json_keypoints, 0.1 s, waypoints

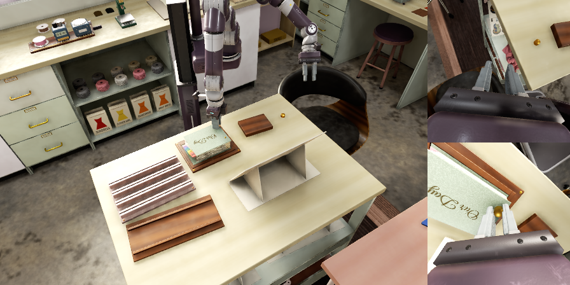R -49 -518 80, 0 1 -100, 44 90 1, 19. L 435 -322 105, -11 -66 -74, -99 17 -1, 30. Base. Camera -157 -1487 1011, 6 68 -73, 99 -15 -6
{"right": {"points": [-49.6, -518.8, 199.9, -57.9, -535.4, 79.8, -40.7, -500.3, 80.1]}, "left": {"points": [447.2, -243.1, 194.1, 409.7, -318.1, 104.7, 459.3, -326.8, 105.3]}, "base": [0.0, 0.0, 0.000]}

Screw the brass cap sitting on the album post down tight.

{"right": {"points": [-50.3, -519.2, 199.9, -63.2, -523.4, 79.8, -36.4, -511.7, 80.1]}, "left": {"points": [448.0, -243.7, 194.8, 410.3, -317.7, 104.6, 459.9, -326.6, 105.2]}, "base": [0.1, 0.2, -0.001]}
